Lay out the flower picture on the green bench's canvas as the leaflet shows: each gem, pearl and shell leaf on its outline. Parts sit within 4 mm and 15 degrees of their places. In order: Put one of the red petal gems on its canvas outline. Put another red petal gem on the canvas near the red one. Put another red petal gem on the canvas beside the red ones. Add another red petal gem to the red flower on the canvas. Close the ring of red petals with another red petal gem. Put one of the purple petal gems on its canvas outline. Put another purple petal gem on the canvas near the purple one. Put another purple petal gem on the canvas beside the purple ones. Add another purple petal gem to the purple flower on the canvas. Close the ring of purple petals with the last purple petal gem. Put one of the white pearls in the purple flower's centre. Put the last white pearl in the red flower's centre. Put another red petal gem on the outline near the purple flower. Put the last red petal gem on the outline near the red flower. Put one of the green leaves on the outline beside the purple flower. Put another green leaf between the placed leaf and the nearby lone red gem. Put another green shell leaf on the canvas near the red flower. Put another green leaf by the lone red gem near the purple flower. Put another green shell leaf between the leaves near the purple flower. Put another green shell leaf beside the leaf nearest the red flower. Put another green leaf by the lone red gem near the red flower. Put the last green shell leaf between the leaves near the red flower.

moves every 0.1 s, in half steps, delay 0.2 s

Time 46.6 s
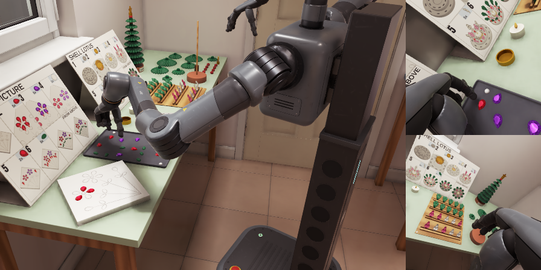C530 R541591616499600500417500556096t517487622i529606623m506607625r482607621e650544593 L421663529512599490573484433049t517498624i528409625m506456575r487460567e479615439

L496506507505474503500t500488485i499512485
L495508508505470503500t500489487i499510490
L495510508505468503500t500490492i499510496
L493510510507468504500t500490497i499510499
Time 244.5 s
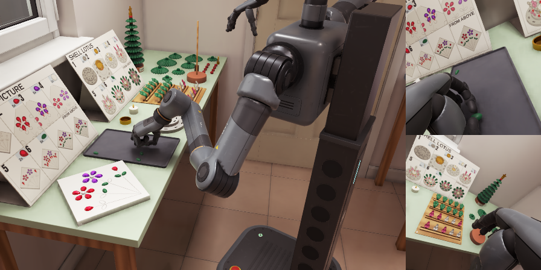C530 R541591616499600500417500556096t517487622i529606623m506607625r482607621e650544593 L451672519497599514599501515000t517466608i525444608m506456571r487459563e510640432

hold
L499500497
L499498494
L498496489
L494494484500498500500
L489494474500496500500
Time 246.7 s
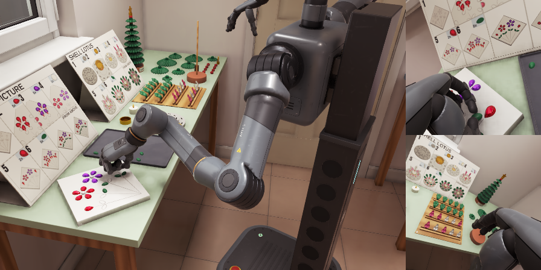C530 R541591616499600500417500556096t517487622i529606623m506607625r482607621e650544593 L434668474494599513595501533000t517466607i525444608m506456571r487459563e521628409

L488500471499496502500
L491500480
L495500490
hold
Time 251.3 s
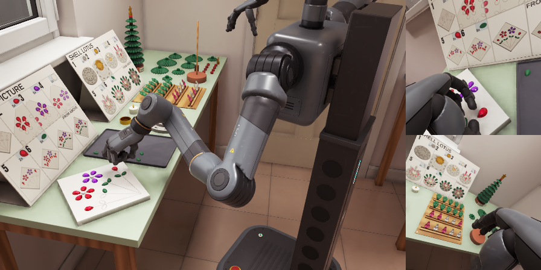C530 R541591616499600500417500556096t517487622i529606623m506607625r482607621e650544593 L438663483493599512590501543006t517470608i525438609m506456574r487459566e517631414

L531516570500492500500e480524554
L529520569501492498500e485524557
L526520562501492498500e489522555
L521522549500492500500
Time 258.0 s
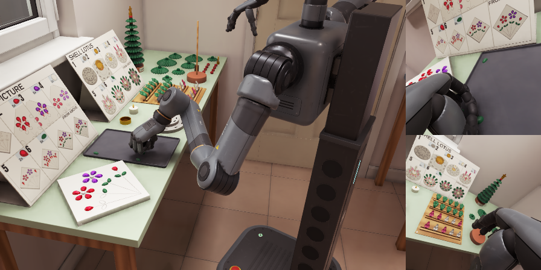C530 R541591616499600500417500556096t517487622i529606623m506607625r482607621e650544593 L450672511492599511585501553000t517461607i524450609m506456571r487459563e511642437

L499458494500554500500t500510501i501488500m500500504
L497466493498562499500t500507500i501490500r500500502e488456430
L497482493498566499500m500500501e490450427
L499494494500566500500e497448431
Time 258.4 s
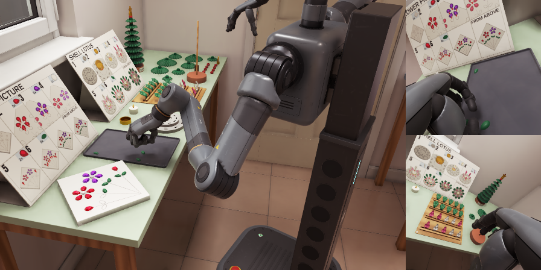C530 R541591616499600500417500556096t517487622i529606623m506607625r482607621e650544593 L450665510496599512597501523004t517469608i525440609m506456574r487459566e509638429

L499498494500564500500
L498498496500564500500
L496500495500564500500e487434451
L497502493500564500500
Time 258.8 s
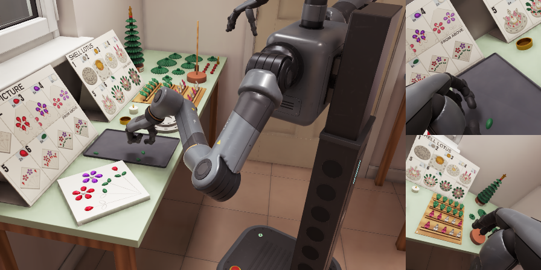C530 R541591616499600500417500556096t517487622i529606623m506607625r482607621e650544593 L450663509502599511597501475007t517470608i525436609m506456575r487459566e508627414

L497500493500564500500
L497500493500566500500
L496500495500566500500
L499502494500564500500
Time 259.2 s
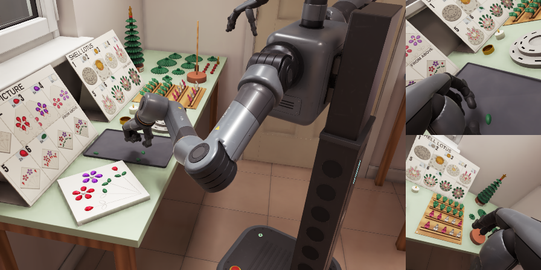C530 R541591616499600500417500556096t517487622i529606623m506607625r482607621e650544593 L449663507507599508574501432007t517470608i525436609m506456575r487459566e504612406

L497502493500564500500
L495500492500564500500
L494498494500564500500
L496498495500564500500
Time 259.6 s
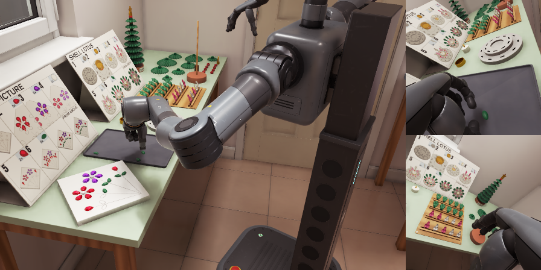C530 R541591616499600500417500556096t517487622i529606623m506607625r482607621e650544593 L449664506509600503533500406007t517471608i525436609m506456575r487459566e495597405

L499498494501566498500
L499498494500566500500
L499498494500566500500
L499500494500566500500
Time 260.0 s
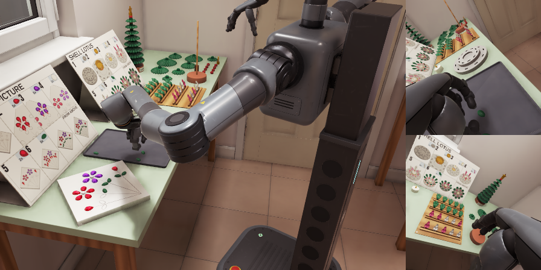C530 R541591616499600500417500556096t517487622i529606623m506607625r482607621e650544593 L448663504509600499486501401007t517471608i525436609m506456575r487459566e489597410

L499500494500564500500
L499504494499564502500
L499510494499564502500
L499518494500564500500
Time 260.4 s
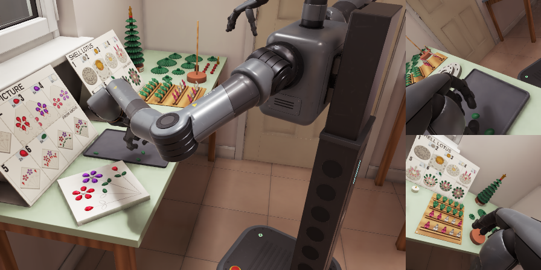C530 R541591616499600500417500556096t517487622i529606623m506607625r482607621e650544593 L448664503507600496441501419007t517471608i525436609m506456575r487459566e484602419

L498520496500564500500
L498520496499562502500
L498520496499552502500
L499518497499536502500
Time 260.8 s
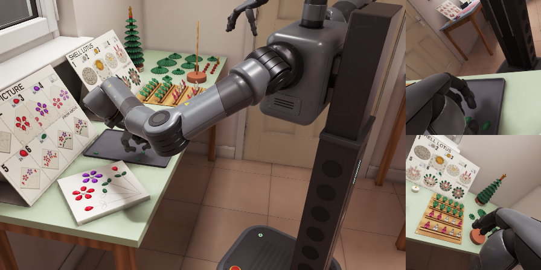C530 R541591616499600500417500556096t517487622i529606623m506607625r482607621e650544593 L448667502504600494410501456007t517471608i525436609m506456575r487459566e478606430

L501510498500518500500
L501504498500506500500
hold
hold
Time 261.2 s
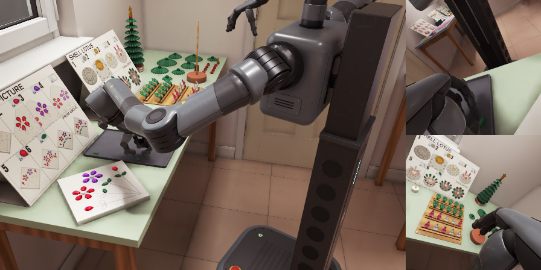C530 R541591616499600500417500556096t517487622i529606623m506607625r482607621e650544593 L448670501502600493403500477007t517471608i525436609m506456575r487459566e476608436

L500512500
L498526499
L500526500
L500518500
L500512500
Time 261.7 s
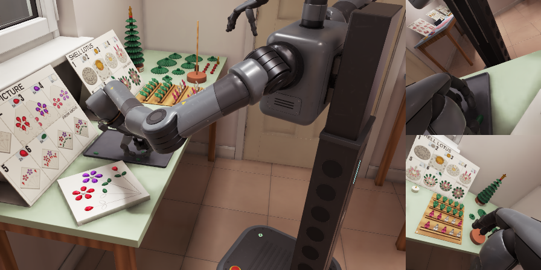C530 R541591616499600500417500556096t517487622i529606623m506607625r482607621e650544593 L447673501502600493403500478007t517471608i525436609m506456575r487459566e477609436

L500508500
hold
L500504500
Lt500501501
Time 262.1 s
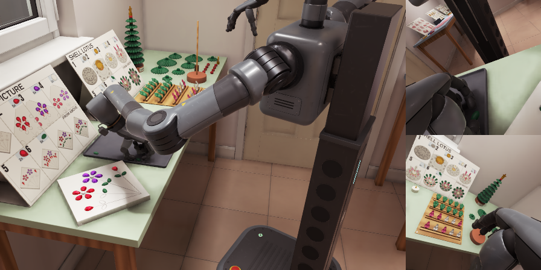C530 R541591616499600500417500556096t517487622i529606623m506607625r482607621e650544593 L447676501501600493403500477007t517470607i525436609m506456575r487459566e477610437

hold
Lt500497501i500502501
Lt500496501i500504501
Li500505500
Li500505500
Lt500498500i500505500
Li500505500
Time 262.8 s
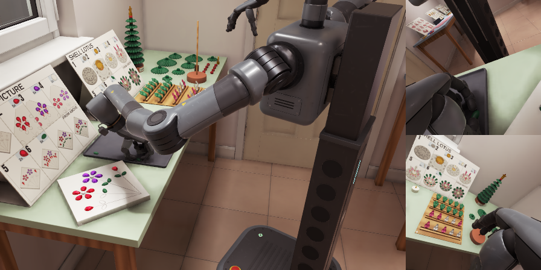C530 R541591616499600500417500556096t517487622i529606623m506607625r482607621e650544593 L447676501501600493403500477002t517467607i525440609m506456575r487459566e477610437

Lt500498500i500505500
Lt500500499i500501499m500500499
L500506500500498500500t500500499m500500498r500500498
L502504501500492500500m500500497
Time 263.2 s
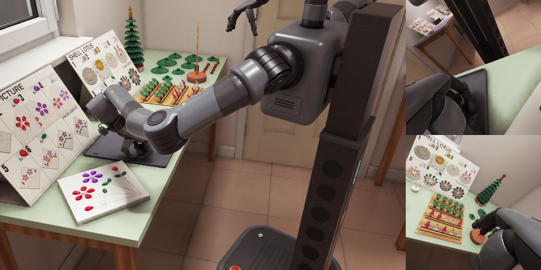C530 R541591616499600500417500556096t517487622i529606623m506607625r482607621e650544593 L447675501501600493403500477000t517467608i525444610m506456575r487459566e477610437

L502500504500484500500r500500498
L506500506500478500500
L507500507500476500500t500499500i500501500m500500499r500500499
L506500509500474500500r500500499
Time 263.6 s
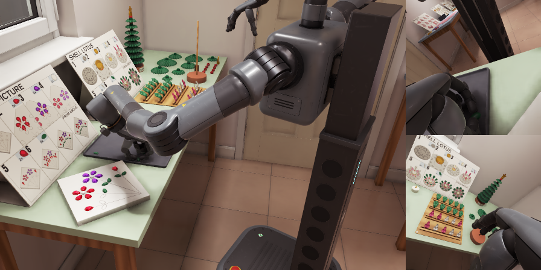C530 R541591616499600500417500556096t517487622i529606623m506607625r482607621e650544593 L448676502502600493405500470000t517467607i525444608m506456572r487459564e477610436

L508500510501474498500
L508500510501474498500i500501500
L508500510500474500500
L508500510500474500500
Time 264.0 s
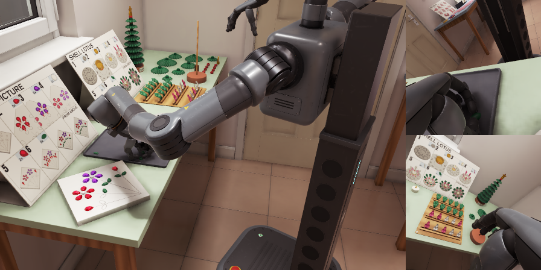C530 R541591616499600500417500556096t517487622i529606623m506607625r482607621e650544593 L449676504503600494412500452000t517467607i525444608m506456571r487459563e479611433

L508502510500474500500t500498500e505494482
L506502509500474500500e506494480
L506500509500474500500
L506502506500478500500
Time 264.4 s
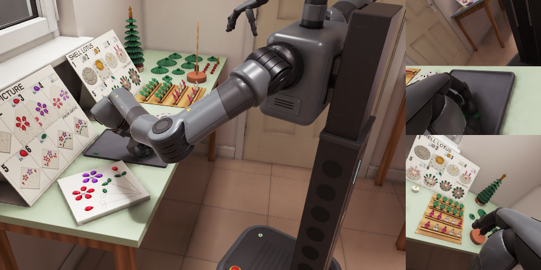C530 R541591616499600500417500556096t517487622i529606623m506607625r482607621e650544593 L451676506504600494423499436000t517467607i525445609m506456571r487459563e481610429

L504502505503484499500
L503502502503490499500
L502502501500496500500
hold
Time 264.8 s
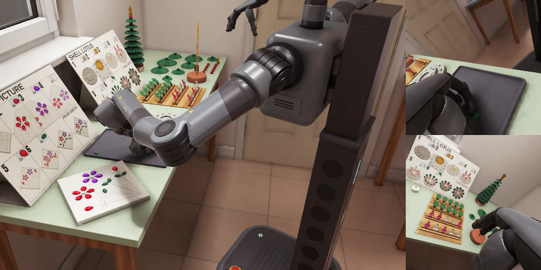C530 R541591616499600500417500556096t517487622i529606623m506607625r482607621e650544593 L452676507505600495434500425000t517467607i525444609m506456571r487459563e483610426

hold
Lt500499500
Lt500499500i500500501
Lt500501500i500499500
Lt500502500i500498500
Lt500503500i500497500
Lt500504500i500496500
Lt500505500i501495500
Lt500505500
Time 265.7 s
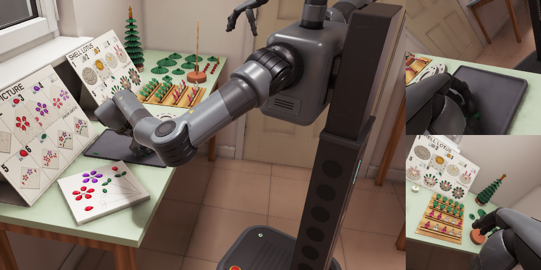C530 R541591616499600500417500556096t517487622i529606623m506607625r482607621e650544593 L452676507505600495435500424002t517468607i525443609m506456571r487459563e483610425

Lt500504501
Li500498501
L500498500t500501501m500500504r500500503
L498494499t500499500i500501500m500500502r500500502
L498488499m500500501r500500501
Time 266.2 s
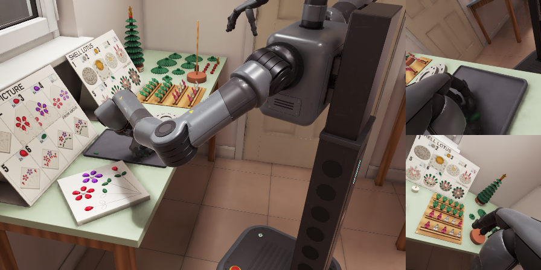C530 R541591616499600500417500556096t517487622i529606623m506607625r482607621e650544593 L452676507505600495434500424009t517473607i525438609m506456571r487459563e483610425

L500480500m500500498r500500499
L502472501t500499500i500499500m500500501r500500501
L502462501500498500500t500498500m500500502
L500466500498496499500
